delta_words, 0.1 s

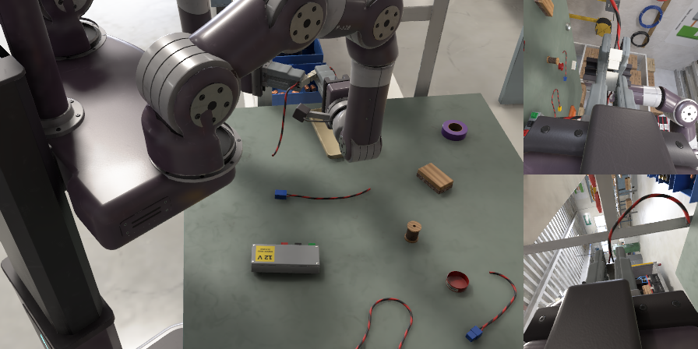R 121 688 1018, -23 0 97, 0 100 0, 15. L 68 688 1002, 91 -1 -40, -2 -100 -1, 15. Base. Camera 908, -1 69 72, 100 1 0

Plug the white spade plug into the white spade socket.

R right 0 tipaway 0 close 8 L right 1 away 2 tipaway 0 close 8
